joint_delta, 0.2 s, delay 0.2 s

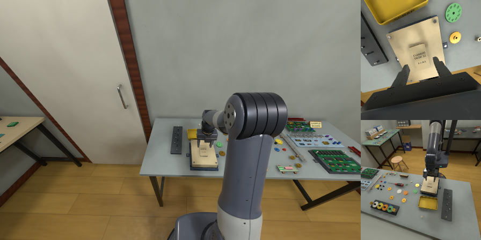R joints -2 33 91 0 56 2, 496 13 911, 0 0 -100, -1 -100 0, 64. Torso joints 469. Base. Camera 26 155 1505, 77 1 -64, 2 -100 0

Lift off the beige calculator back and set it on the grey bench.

R499515511500469501500
